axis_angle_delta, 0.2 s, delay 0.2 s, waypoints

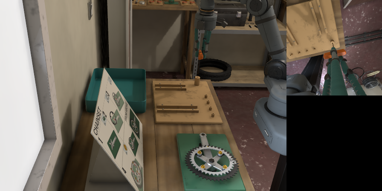R 336 -392 182, 1 0 -100, 50 -86 1, 27. Base. Camera 652 1112 799, -2 -87 -49, -100 1 2

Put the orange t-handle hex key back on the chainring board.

position: 0.0 0.1 -0.6; rotation: -0.40 -0.52 -0.75 0.9; gripper: 0.0
base: 0.0 -0.1 0.0
